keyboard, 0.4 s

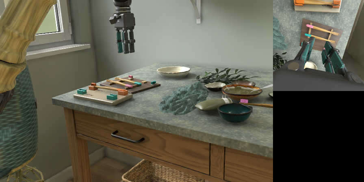R -56 153 1200, 0 100 0, -62 0 78, 34. Camera 327, -2 28 96, 100 6 0

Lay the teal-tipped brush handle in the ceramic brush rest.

> d9 r2 w3 q14
